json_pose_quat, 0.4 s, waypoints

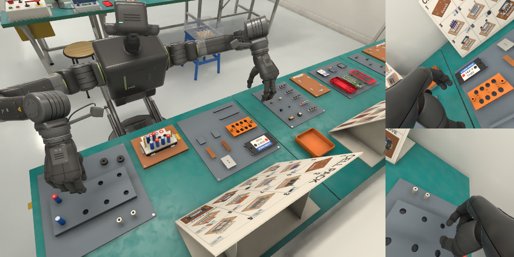R 595 -322 101, 1 0 -100, 98 -21 1, 11, tips 15 28 124, 15 65 126, 6 44 74, -9 40 66, -21 39 60. L 553 337 148, 0 0 -100, -100 0 0, 73, tips 15 -3 124, 24 -91 125, 6 -91 125, -10 -41 66, -21 -39 60. Base. Camera 960 -217 639, -55 37 -75, 50 86 5
{"right": {"position": [0.595, -0.322, 0.101], "rotation": [0.002, 0.778, 0.629, 0.001], "gripper": 0.011, "thumb": [0.015, 0.028, 0.124], "index": [0.015, 0.065, 0.126], "middle": [0.006, 0.044, 0.074], "ring": [-0.009, 0.040, 0.066], "little": [-0.021, 0.039, 0.060]}, "left": {"position": [0.553, 0.337, 0.148], "rotation": [0.001, -0.707, 0.707, -0.001], "gripper": 0.073, "thumb": [0.015, -0.003, 0.124], "index": [0.024, -0.091, 0.125], "middle": [0.006, -0.091, 0.125], "ring": [-0.010, -0.041, 0.066], "little": [-0.021, -0.039, 0.060]}, "base": [0.000, 0.000, 0.000]}

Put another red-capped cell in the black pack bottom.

{"right": {"position": [0.634, -0.411, 0.080], "rotation": [0.001, 0.804, 0.595, -0.001], "middle": [0.006, 0.044, 0.073], "ring": [-0.010, 0.040, 0.065], "little": [-0.021, 0.039, 0.059]}, "left": {"position": [0.553, 0.338, 0.148], "gripper": 0.074, "thumb": [0.015, -0.002, 0.124], "ring": [-0.010, -0.041, 0.065]}}
